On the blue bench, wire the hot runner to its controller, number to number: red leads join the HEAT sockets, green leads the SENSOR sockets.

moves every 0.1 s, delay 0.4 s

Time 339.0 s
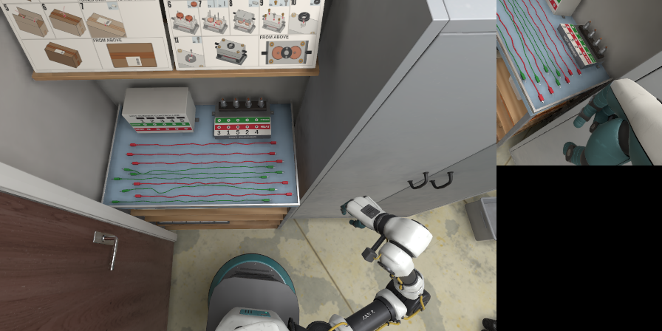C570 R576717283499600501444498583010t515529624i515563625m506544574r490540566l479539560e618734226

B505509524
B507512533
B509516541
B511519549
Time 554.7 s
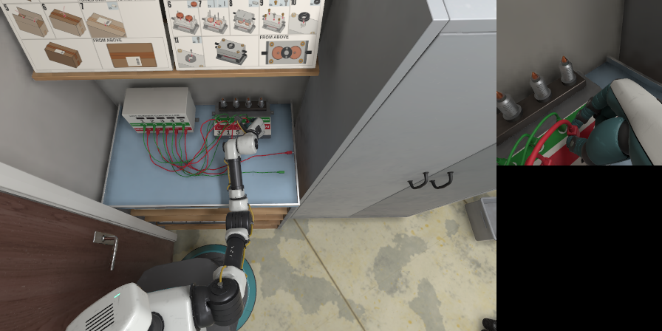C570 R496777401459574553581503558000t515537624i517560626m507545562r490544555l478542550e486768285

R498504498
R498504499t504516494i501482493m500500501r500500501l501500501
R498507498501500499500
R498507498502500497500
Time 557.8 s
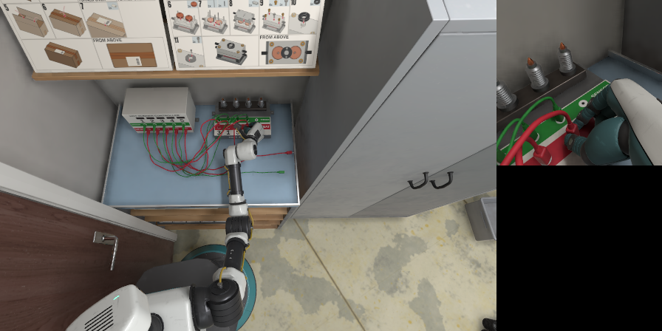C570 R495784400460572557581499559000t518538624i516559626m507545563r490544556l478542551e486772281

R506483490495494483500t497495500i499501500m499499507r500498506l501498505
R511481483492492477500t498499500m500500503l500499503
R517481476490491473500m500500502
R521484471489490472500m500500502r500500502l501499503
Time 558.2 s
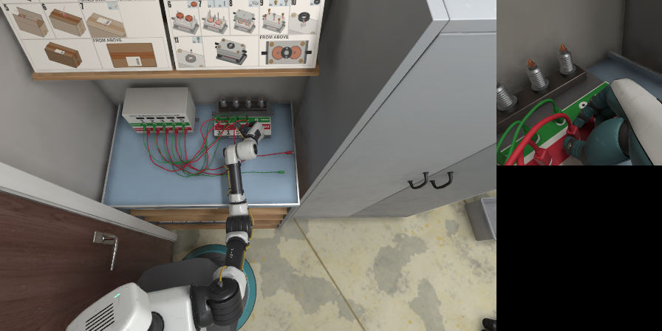C570 R495783401461573556581498559007t518533624i516564626m507545564r490543556l478542551e486772281

R525490465487490472500r500500502
R527494461486490473500t499500500m500500502r500500502l501499503
R529496458486491473500m500500502r500500502
R530499456486491473500m500500502
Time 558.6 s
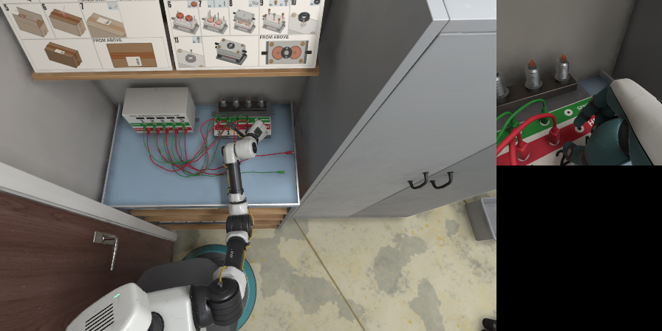C570 R500777394479587545571482568011t516528624i515565626m507543569r490541562l478540556e487772281

R529503456484491474500m500500502r500499501l500500501
R528505456483491474500m500500502r500499501
R526506459482491475500
R522508461482491475500m499501501
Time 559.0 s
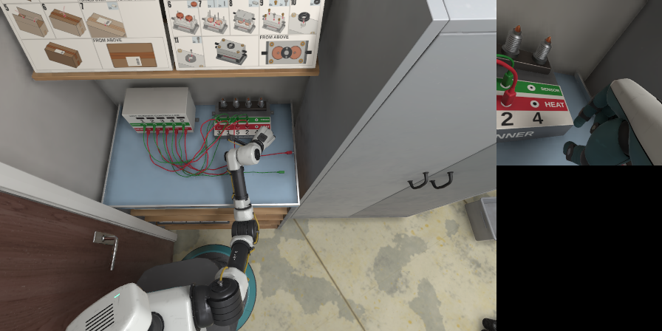C570 R513775379510596527552472581010t515529624i515565626m507543571r490541565l479539559e493775276

R516509467481492476500
R511510473480493476500
R505509482482494480500
R500507490487495486500
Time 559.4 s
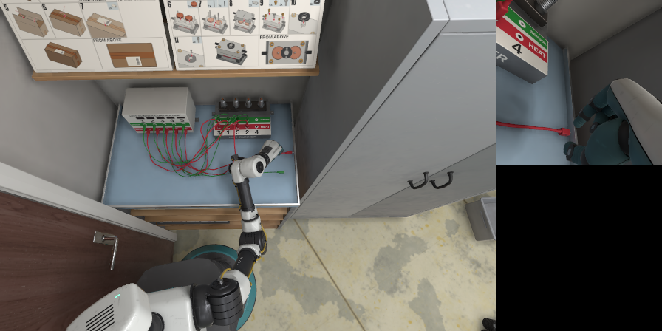C570 R526777360542590508531477592010t515529624i515565626m507543573r490540566l479539560e501780266

R498503495493497492500
R499500498497499496500
hold
hold
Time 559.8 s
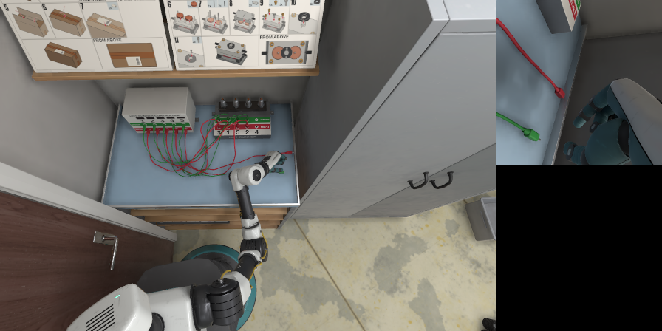C570 R532781349568573493517494598011t515529624i515565626m506544574r490540566l479539560e500784260

hold
R499508499500502501500
R499520499500503501500
R499529499
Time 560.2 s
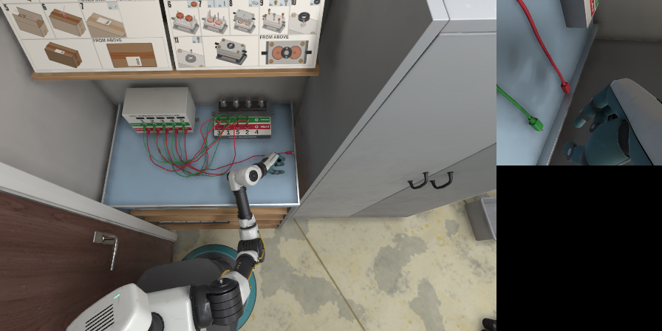C570 R532782348574567490514500599011t515529624i515565626m506544574r490540566l479539560e498785260

R500530499
R500523499
R500513499501500500500
R499504499
hold
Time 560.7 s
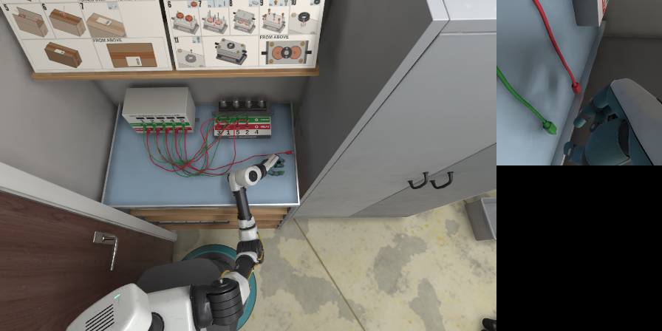C570 R532789348573567488516500599011t515529624i515565626m506544574r490540566l479539560e497786258

hold
R499500499t501505500i501493500
hold
Rt501505500i501492499
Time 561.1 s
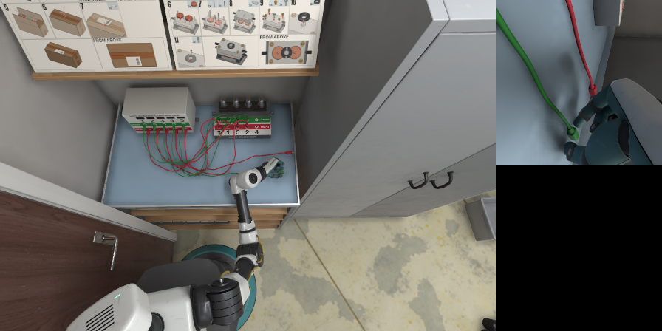C570 R532796348573567488517500599011t514529624i515565626m506544574r490540566l479539560e497787256

R499499498t500505500i501491499
R500494498502501504500t500505500i501492499
R500487498506503508500t500503500
R498478504511505513500t501512496i502487495m500500499r500500499l500500499
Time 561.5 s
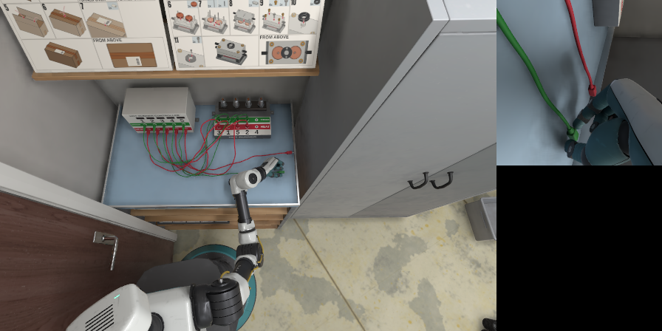C570 R532796348573567488516499599005t515533624i515562626m506544574r490540566l479539560e497787255

R494473511515506518500t503521492i504480491m501500497r500500497l501500497
R490471522516507521500t502517493i503484493
R486473531516508523500m500500497r500500497l501501497
R483475540515509523500m500500497r500500497l501501497
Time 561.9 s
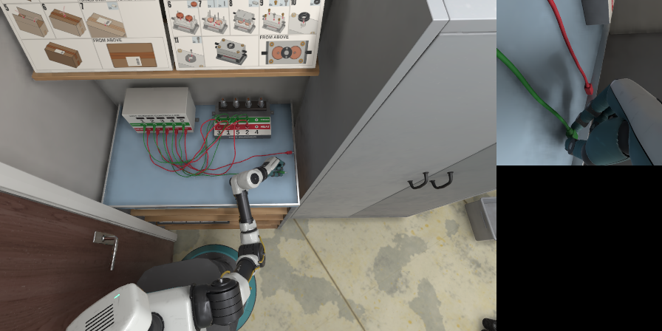C570 R532793348568573490519495598001t515534625i516557626m506544574r490540566l479539560e498787255

R482479543514508522500t503515495m500500497
R480482546514508521500m500500497r500500497l500500498
R481483546513508521500t503519493i503481492m500500497r500500497l500500498
R481485546512509521500t504522491i504478490m500500497l500500498
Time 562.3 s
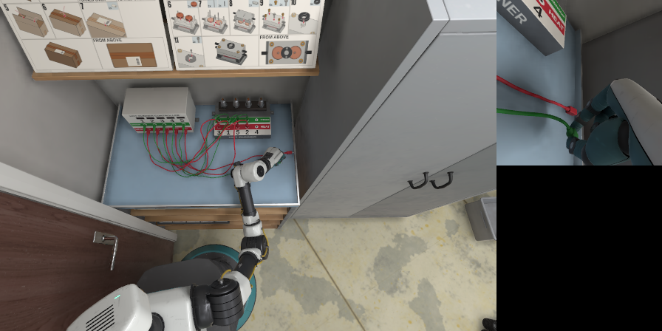C570 R527784359542591503533482593000t514536624i517557626m506544570r490540563l479539556e501782263

R481488546512509521500t504526489i505475488m500500497r500501498l500501498
R481491546512509522500t505529487i506472485m500500497r500501498
R482493545513510524500t505531485i507469483m500501498
R485495540512510524500t505533484i507468482m500501498r500501499l500501499
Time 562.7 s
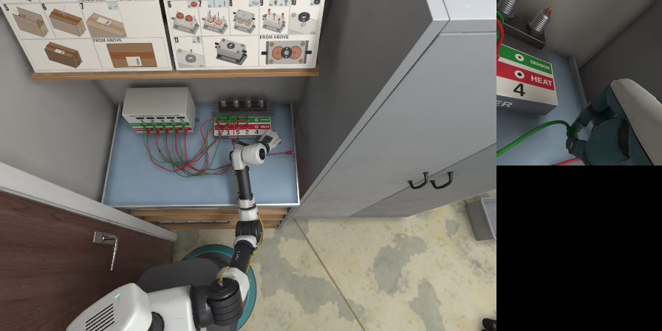C570 R519778378515598517550478584000t515536624i516556626m506544567r490540559l479540553e496774277

R487498534512511524500
R491501526511511524500r499501499
R495504519510510524500
R499504510508508519500
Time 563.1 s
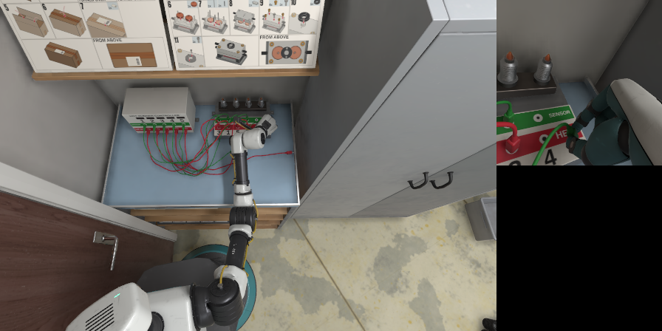C570 R511775398487594533567484573000t515536624i516556625m507545563r490541557l479541552e490763288

R500502503506506514500t506530486i506471485r500502499
R500500499503503507500t505522491i504478490m500500499l500501499
Rt504515495i503485494
hold
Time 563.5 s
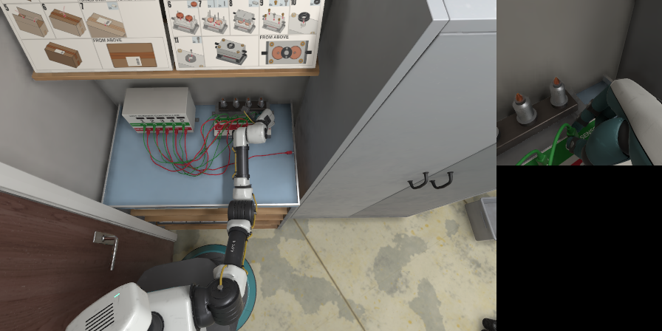C570 R507775409463579548579499561000t514536624i516556625m507545563r490542556l478541551e489757293

hold
R499505498503500502500m500500501
R500511497505500504500
R500512497
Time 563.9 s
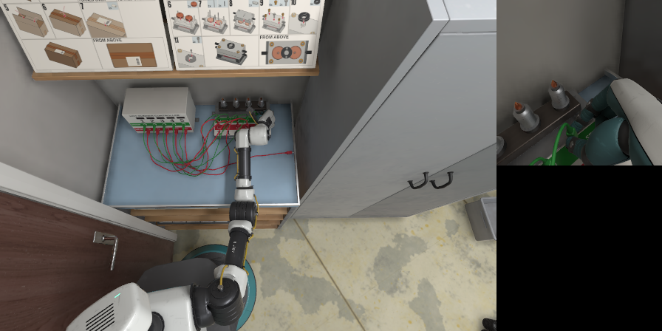C570 R507776410458574553581504558000t515536624i517556626m507545562r490543555l478542550e490758292

R500506498
R498504499
R498505499
hold
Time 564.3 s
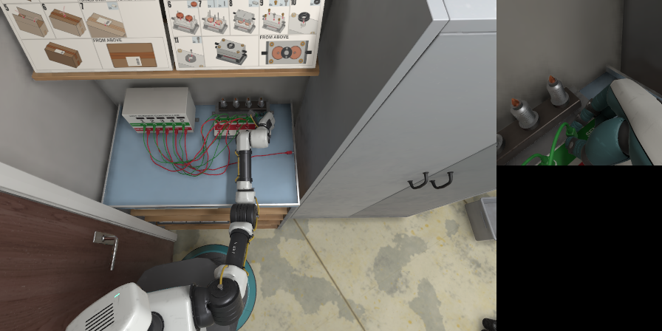C570 R507779410456570556581504558000t516536624i517556626m507545563r490544555l478542550e491760290

hold
Rt503519493i502481492l500499501
Rt504523491i503478490
Rt504526489i504475488
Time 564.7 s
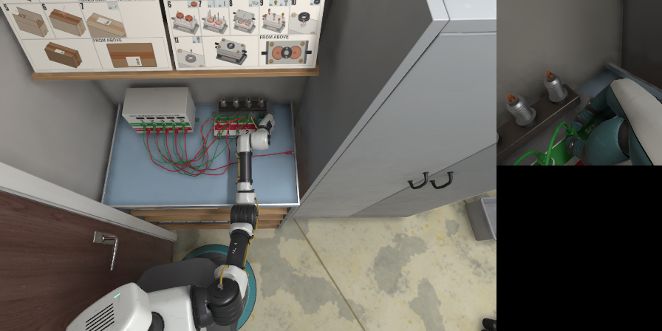C570 R507782410456570556581504558000t516536624i517556626m507545563r490544555l478542550e491761290

R499500498t505529487i506472486l501500500
R499501498t505532485i507470484
R499502498501500499500t505533483i507468482
R498503498
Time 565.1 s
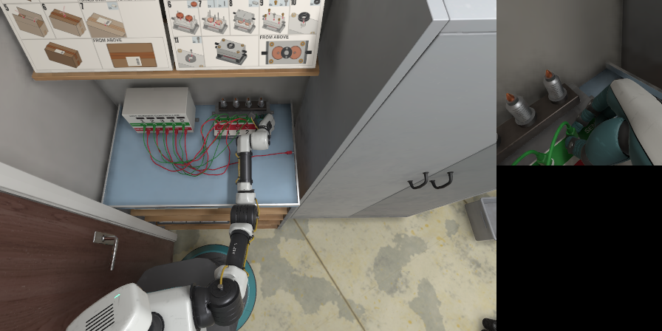C570 R507782410456570556581504558000t516536624i516556625m507545563r490544555l478542551e491761290

R498504498501500498500
R498506498501500498500
R498508498501500498500
R498509498t503531484
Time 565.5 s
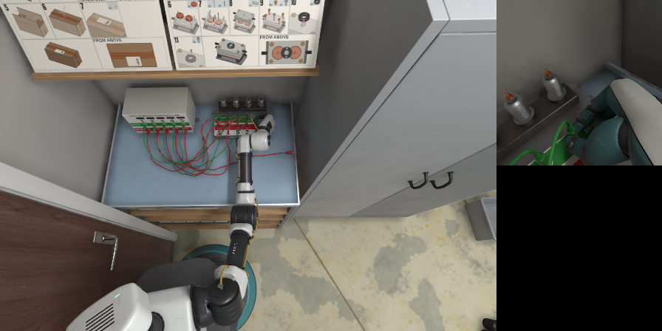C570 R507782410456570557581503558000t516537624i516556625m507545563r490544555l478542551e491761289

R498511498500500499500
R498511498
R498512498
R498512498
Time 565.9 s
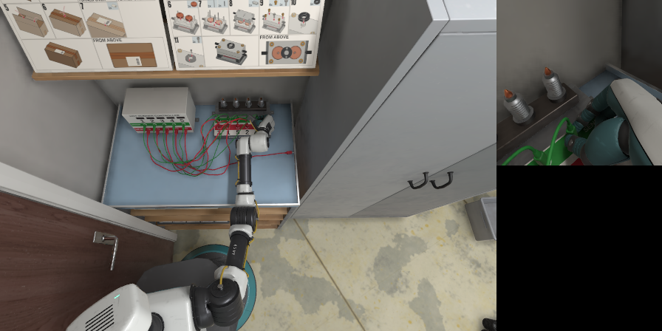C570 R507784410458569559581500558000t518537624i516556625m507545563r490544555l478542551e491763288

R498512498
hold
Rt500531485
hold
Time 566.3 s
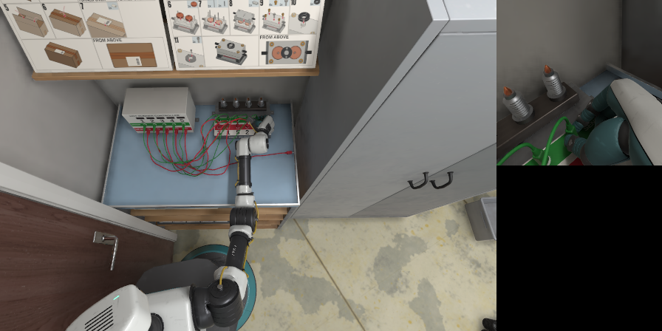C570 R507785410459569560581498558000t518537623i516556625m507545563r490544555l478542551e491763288

R498509499t499521492i504477490
R498502499499500500500t500505498i501494498
R498497499500500500500t500499500i499502500
R498495499t500497500i499503500
R499493498500499498500t500494500i499507500m500500501r500499501l500500501
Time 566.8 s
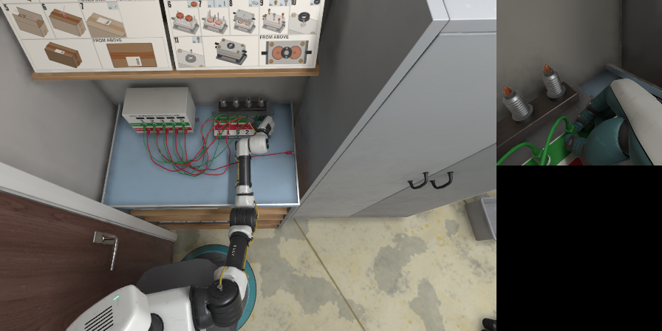C570 R507785410459569560581498558000t519537623i516556625m507545563r490544555l478542551e491763288

R500489496498498493500t498493500i499507499m500498504r500498504l500499504
R503485493496496488500t497495500m500497505l500499503
R506481489494493481500i499502500m500500505r500498506l501498505
R510481485492491476500m500500504r500499504l500499503
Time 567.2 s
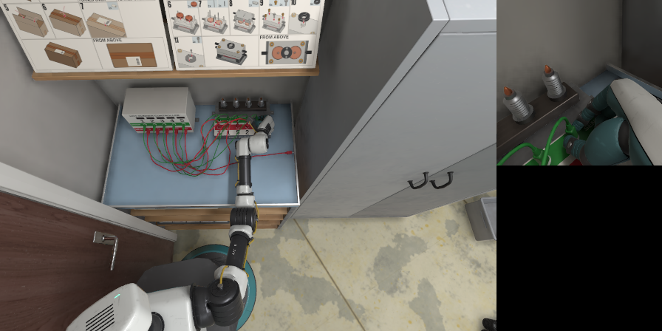C570 R507784410459569560581498558003t518535624i516559626m507545563r490544555l478542551e491764288

R514483482490490474500i500499500r500500504l500500503
R517487479490491475500t499500501m500500502r500500502l500500502
R520490477489491475500m500500502r500500502
R522493475489490475500r500500502l501500501
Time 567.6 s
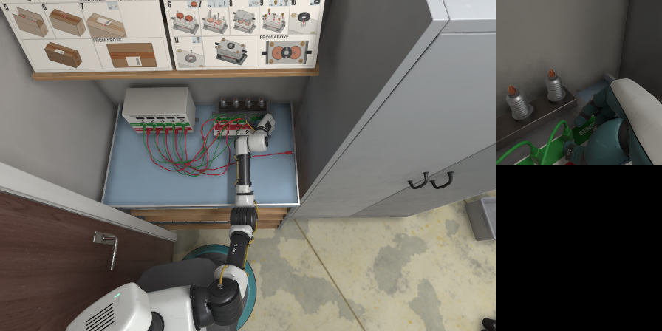C570 R508780408467577554577489563011t516529624i515566625m507543568r490541560l478540554e491763288

R524495474488490475500t500501500m499500502r500500502l501500501
R524500473488491475500m499500502
R524501472487491475500m500500502r500499501
R524503472486491476500m500501502l500499501
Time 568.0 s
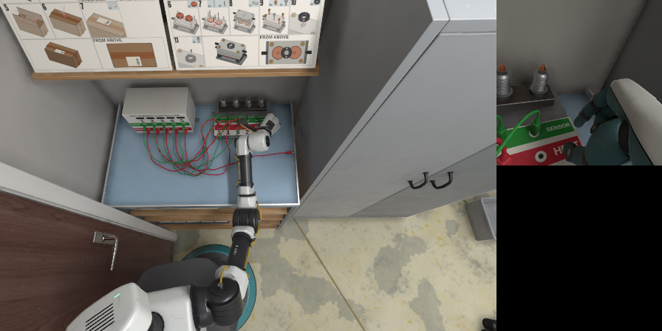C570 R516776399491592539561474575011t515528625i515565625m507543571r490541564l478540558e494765286

R522504474486492477500
R521506476485492476500
R518507478484492477500
R515508480484492477500
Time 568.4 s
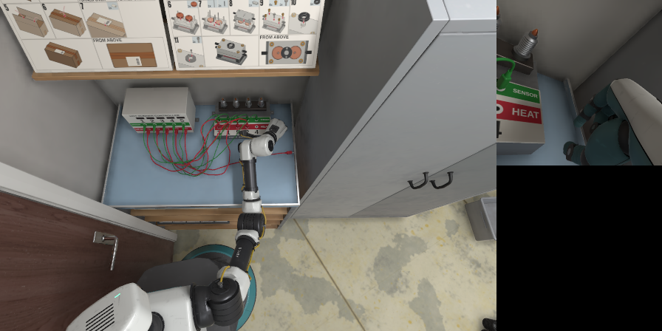C570 R527776388521595523540470587010t515529625i515565625m506543573r490541566l479540559e499768282

R510508484484492477500
R506509488484493479500
R502506493487495484500
R500503496491497490500
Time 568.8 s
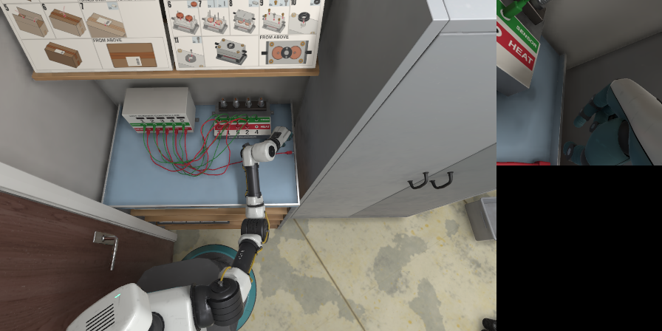C570 R537778378549587508521480596011t515529625i515565625m506544574r490540566l478539560e502771278

R499500498496499495500
R499498498
hold
hold
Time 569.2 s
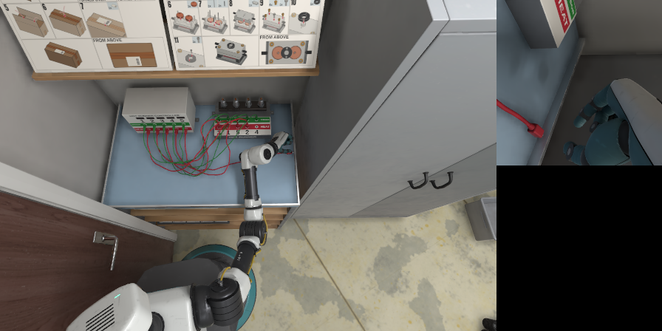C570 R542782372571570496508497600011t515529625i515565625m506544574r490540566l478539560e499773276

R500509499501501501500
R500520499501502501500
R501529498500502500500
R500529499
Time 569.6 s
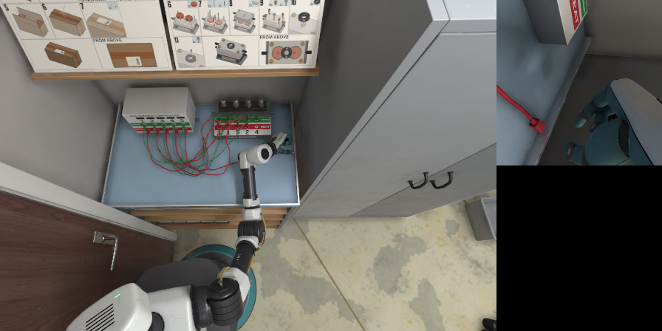C570 R542782372574567494507500600011t515529625i515565625m506544574r490540566l478539560e498773276

R500523499
R499513499
hold
hold
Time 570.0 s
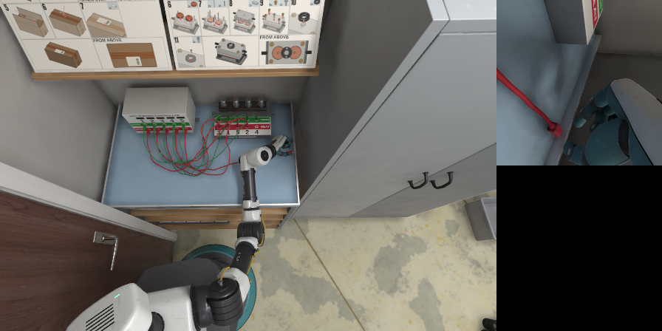C570 R542791372574567493509500600011t515529625i515565625m506544574r490540566l478539560e498775275

hold
Rt501505500i501496500
R500499499
R500500499t501506500
Rt500505500i500495500
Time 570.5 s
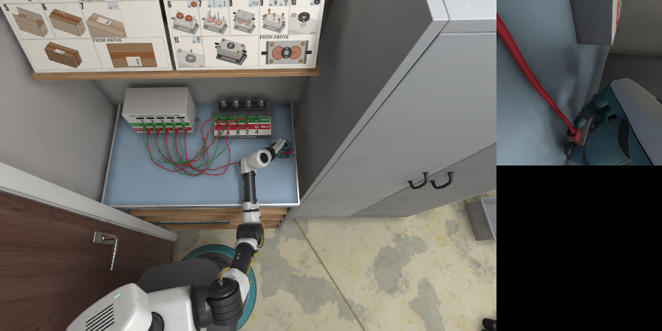C570 R542796372574567493509500600010t514529624i515565625m506544574r490540566l478539560e497776274

Rt500505500i500495500
Rt501505500i501494500
Rt501507498i501493498
Rt503519492i504480492m500500497r500500497l501501498
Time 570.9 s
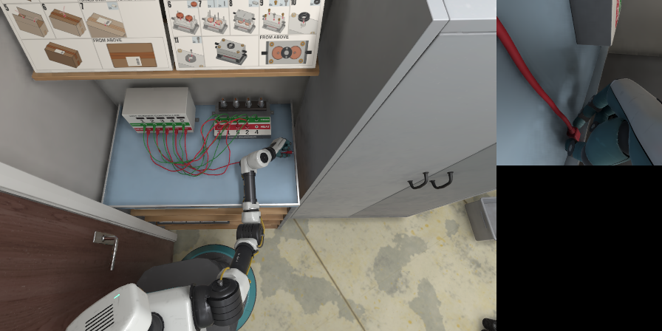C570 R542796372574567494509500600005t515534625i515563625m506544574r490540566l478539560e497776274

Rt504531485i506469484
Rt504532483i507466482m500500497r500500497l501500497
R499500497i506465482m500500497r500500497l501500497
Ri507466482m500500497r500500497
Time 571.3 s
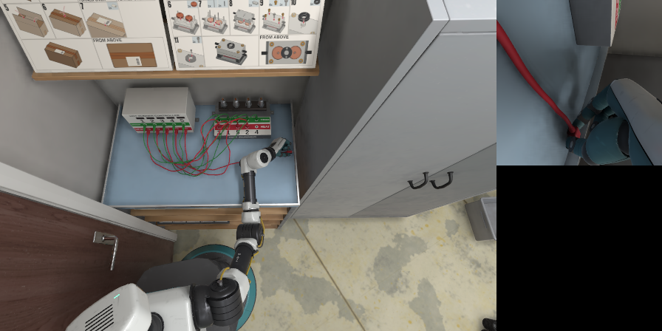C570 R542796372574567494509499600001t515537625i515561626m506544574r490540566l479539560e497776274

R500495495502501503500t505531484m500500497r500500497l500500498
R500488491505503507500m500500497r500500497l500500498
R498478489510506513500t504528486i506469484m500500497l500500498
R493469489514508519500t503521492i505476490m500500497r500501497l500501498
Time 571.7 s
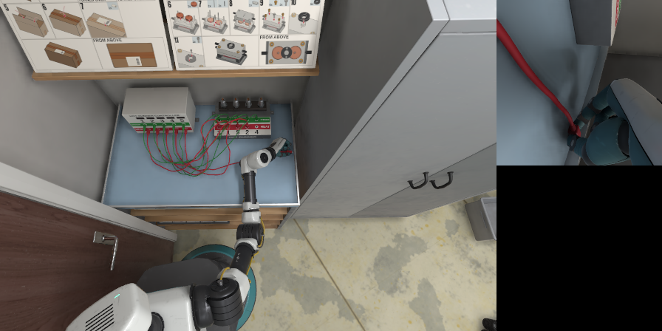C570 R542796372574567494509499600000t515539624i516560626m506544570r490540562l479539556e497776274

R487466493517510523500t502514495i503483493m500500497l500501498
R482466501517511524500m500500497l500501498
R477471509516511525500i503483494r499501499
R473474516516511525500m500501498l500501499
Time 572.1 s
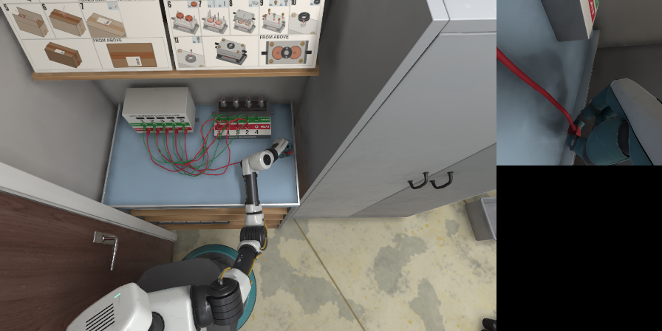C570 R542791369565576497515491598000t515539624i516560626m506544566r490540559l479540553e500777271

R470478521515511525500r500501499
R469480526515511526500r500502499
R468484528514511526500
R469488530514511526500
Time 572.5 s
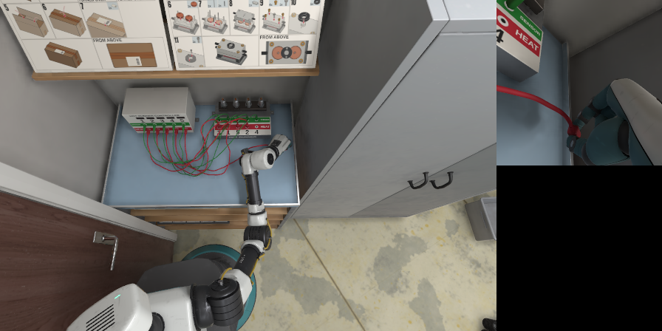C570 R533780371536593510535477591000t515538624i516560625m507544563r490541557l478541551e504775272

R471493530513511527500t502517494i503481493
R475497529512511527500t502515495i503483494
R479502527512511528500t503518493i504479492
R485507523511511528500t502517494i503481493
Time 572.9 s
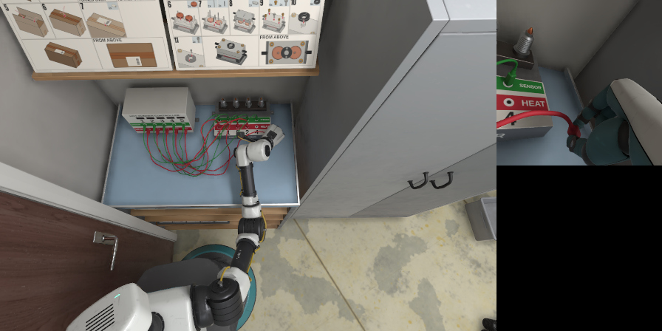C570 R519773383504596526557476579000t515538624i515560626m507545562r490543556l478542551e499771279

R491509517509509524500
R496508510506507518500t503521492i503479491
R499505504504504511500t503519493i504480492
R500501500502502505500t503516495i503484494
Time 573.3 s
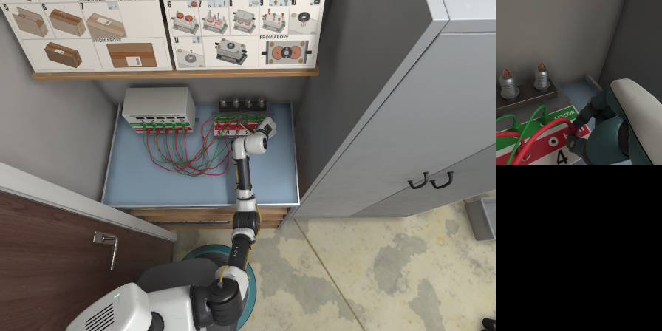C570 R509773396473586544575490565000t515537624i517560626m507545562r490543556l478542551e493767284

hold
R499497499
Rt503516494
R499499499500500500500
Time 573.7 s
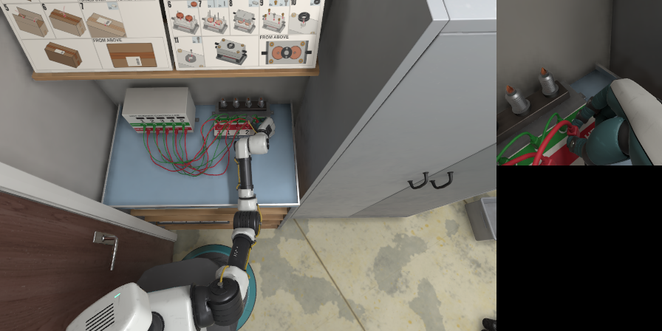C570 R507777401459574553581503558000t514537624i518560626m507545562r490543556l478542551e494767284

R499503499499500504500
R499506499499500508500
R499506499499500507500
R499505498
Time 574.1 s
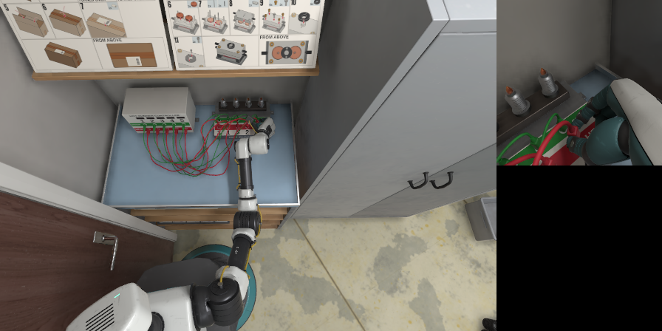C570 R507777401459574553581503558000t514537624i517560626m507545562r490543556l478542551e494767284

R498504498
R498505498
R498506499501500498500
R498506498502500496500
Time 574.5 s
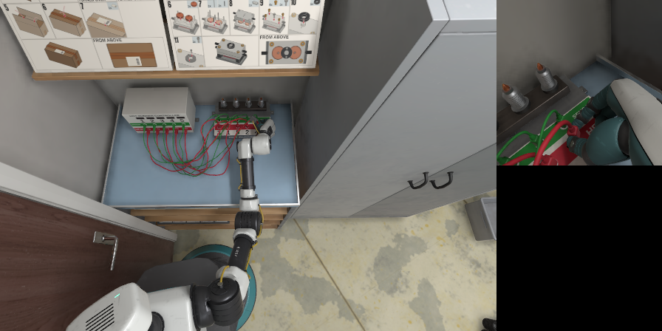C570 R507779401453571552581510558000t514537624i517560626m507545562r490543556l478542551e495767284

R498504498502500497500t504516494
Rt504519493i502480492
Rt504523491i503477490
Rt504526488i505474488
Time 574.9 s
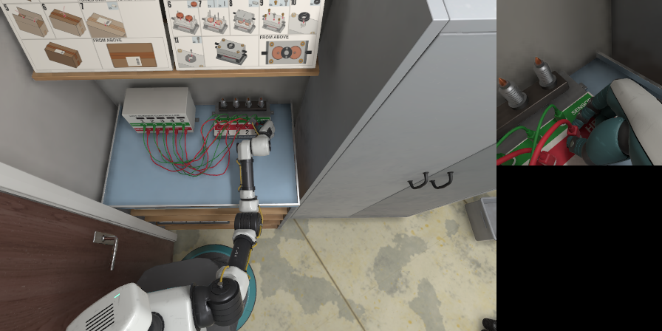C570 R506782401454571553581509558000t515537624i517560626m507545562r490543556l478542551e495768283

Rt504529486i506472486
Rt504532484i507469484
Rt504533483i507467482
R498502498500500499500
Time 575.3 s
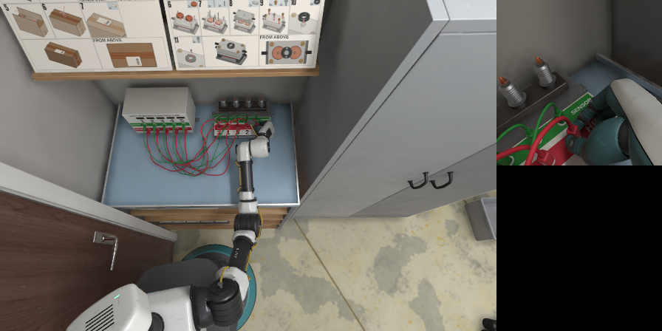C570 R506782401456571554581506558000t516537624i516559625m507545562r490543556l478542551e495769283

R498503498501500498500
R498506498501500498500
R498508498502500497500
R498510498502500497500
R498512498
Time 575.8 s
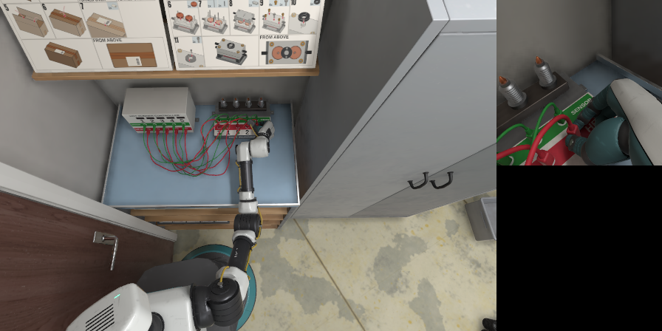C570 R506783401456572555581505558000t517538624i516559625m507545562r490543556l478542551e495769282

R498513498t502532484
hold
hold
R499502500499500500500t500522491i504477490
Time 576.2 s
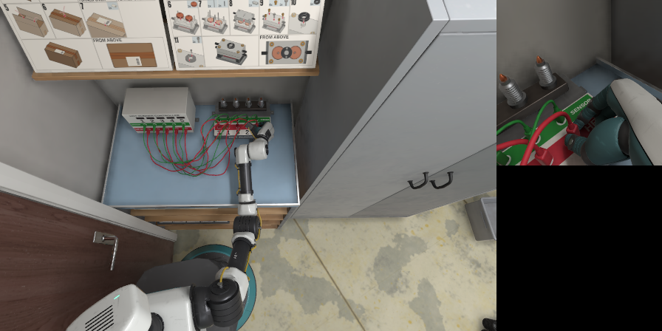C570 R506784401459571557581500558000t518538624i516559625m507545562r490543556l478542551e494770281

R499496500500500500500t500505498i501494498
R499495500t500499500i499502500
R500493499t500497500i499504500
R501486495t500493500i499506500m500500501r500500501l500500501
R503478490t499479500i500519500m500499505r500500503l500500503
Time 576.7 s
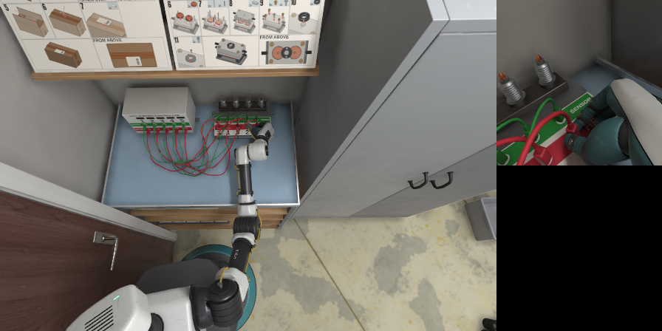C570 R506784401459571558581499558000t518538624i516559625m507545562r490543556l478542551e494771280

R503471482t499477500m500497506r500499503l500499503
R502468475t498485500i500512500m500499506r500498506l501498505
R498471468m500500506r500499504l500499503
R494477463m500500506r500500504
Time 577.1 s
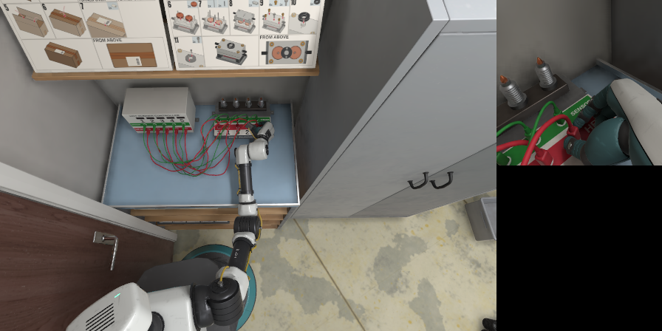C570 R507782400459571558581499558006t518533624i515563625m507545562r490543556l478542551e495771280

R488486459r500500502l500500502
R486492458r500500502
R487498465r500500502
R490500476r500500502l501500501
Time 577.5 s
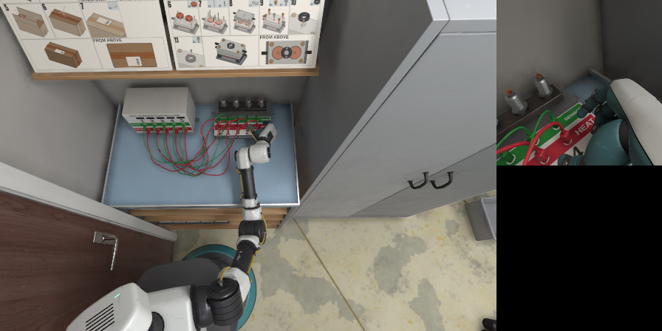C570 R508771391460570558581499558034t516513625i515580626m507544570r490541562l478540556e500774276

R494501489r500499501
R497500496r500499501l500500501
hold
Rl500499501
